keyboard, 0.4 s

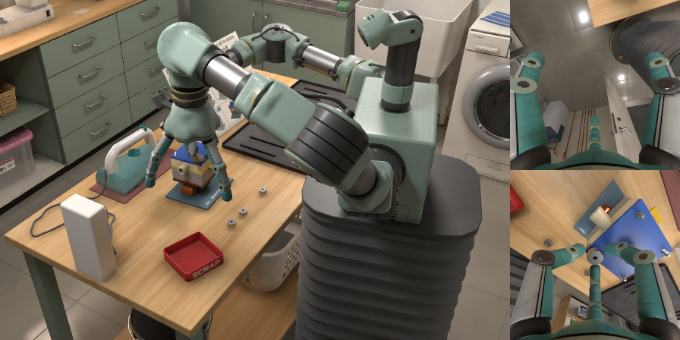R -167 898 1368, 0 100 0, 20 0 98, 33, tips 0 -24 147, 21 12 146, -21 12 147. L -108 584 828, 0 100 0, 28 0 96, 142, tips 0 82 147, 71 -41 147, -71 -41 147. Base. Camera 1060, 0 57 82, 100 0 0

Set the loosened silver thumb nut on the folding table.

R> r1 e50 x1
